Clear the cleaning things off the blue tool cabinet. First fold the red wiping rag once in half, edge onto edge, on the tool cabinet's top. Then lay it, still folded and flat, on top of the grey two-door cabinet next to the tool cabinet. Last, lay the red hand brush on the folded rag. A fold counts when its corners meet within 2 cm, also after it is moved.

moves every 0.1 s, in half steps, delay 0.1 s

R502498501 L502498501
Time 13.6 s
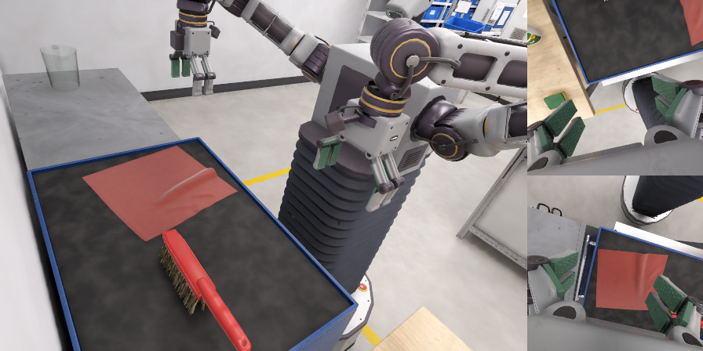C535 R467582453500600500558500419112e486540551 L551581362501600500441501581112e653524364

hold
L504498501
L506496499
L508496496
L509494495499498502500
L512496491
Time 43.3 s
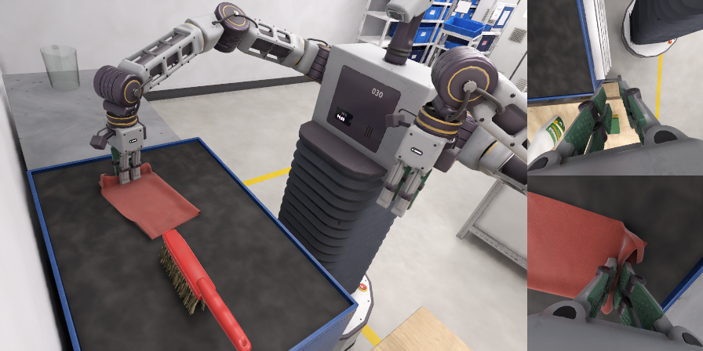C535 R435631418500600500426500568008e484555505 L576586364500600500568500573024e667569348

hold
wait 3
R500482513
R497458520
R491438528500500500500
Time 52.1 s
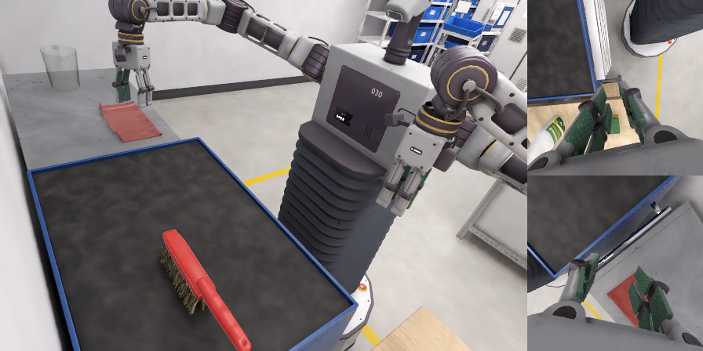C535 R427604465504598483405509529060e482555559 L576586364500600500568500573024e667569348

R554488402490478503500
R552488404492478504500
R554488405492478504500
R554490405490478503500
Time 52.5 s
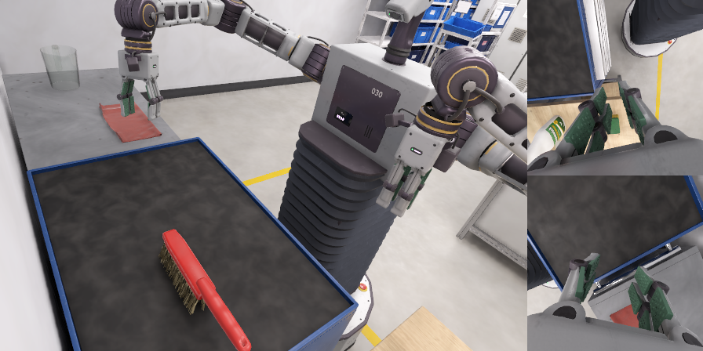C535 R438602445505597478401508512060e480553548 L576586364500600500568500573024e667569348

R554490405490478503500e496490434
R552490404491478505500
R552490404491478505500
R554492405491478505500
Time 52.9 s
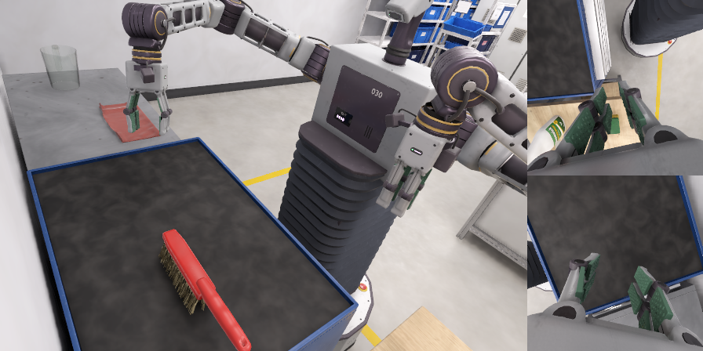C535 R449601424506596474400505496060e479552535 L576586364500600500568500573024e667569348

R552494404491478505500
R552494404491478505500
R552494404491478505500
R554494405491478505500e516502418
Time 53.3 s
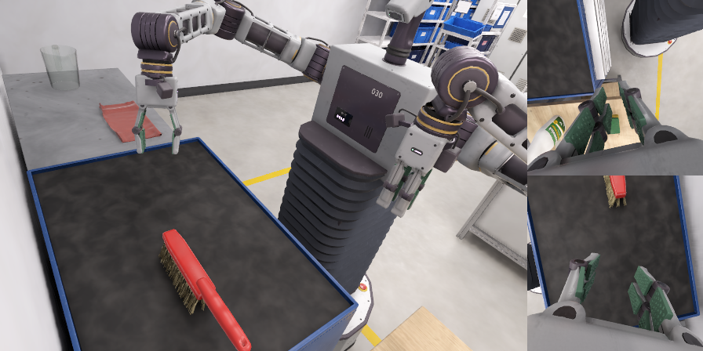C535 R460600403507595469402501480060e481552519 L576586364500600500568500573024e667569348

R553496407491478505500e521502418
R551498405489480507500
R551502405489480507500
R551504405489480507500
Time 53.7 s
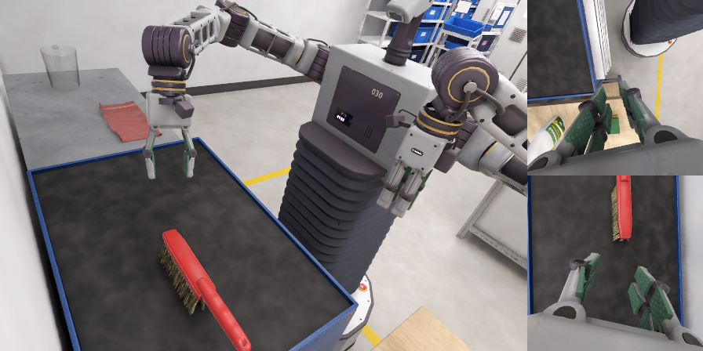C535 R471600383508593465406495465060e486553502 L577586364500600500568500573024e667570348

R550510407491478508500
R546514412491478508500
R540516420491480508500
R532514436488480509500
